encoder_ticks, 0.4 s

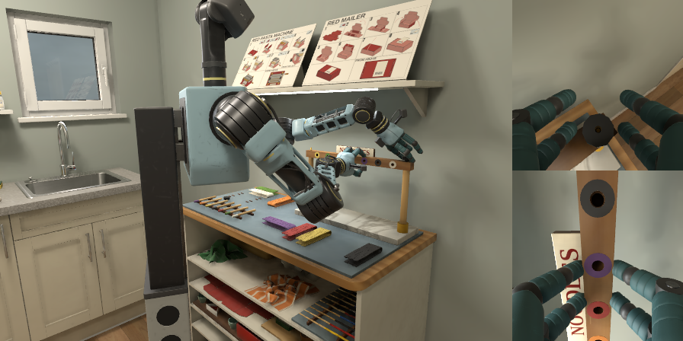R joints 42 -4 -66 75 -46 -34 -100, 600 184 1146, 87 50 1, 1 0 -100, 21, tips 19 -18 131, 19 19 131, -19 19 131, -19 -18 131. L joints 70 13 -59 74 30 -71 133, 700 34 1187, 74 -11 -66, -15 -99 0, 41, tips 19 29 131, 19 -28 131, -19 -29 131, -19 29 131. Torso joints 841. Base. Camera -85 -911 1368, 25 95 -20, 96 -26 -2
2521,2008,1301,2899,1523,1658,909,21,19,-18,131,19,19,131,-19,19,131,-19,-18,131,2849,2192,1372,2887,2393,1238,3561,41,19,29,131,19,-28,131,-19,-29,131,-19,29,131,841,0,0,2048

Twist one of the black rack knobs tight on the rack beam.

2521,2007,1299,2894,1524,1660,910,6,19,12,116,19,-26,99,-19,-26,99,-19,28,91,2884,2063,1349,2761,2234,1093,3791,3,19,8,125,19,2,121,-19,1,121,-19,-1,121,841,0,0,2048
